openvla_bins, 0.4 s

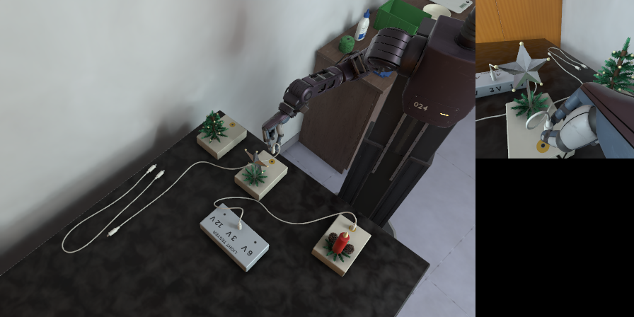R 117 -38 1209, 6 96 27, -100 7 -5, 2, tips 13 29 105, 13 49 107, 6 37 57, -8 35 51, -18 34 46. Base. Camera 2071, 0 -57 -82

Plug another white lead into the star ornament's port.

128 145 137 129 121 133 0 128 128 128 128 128 128 128 128 128 128 128 128 128 128 128 128 128 128
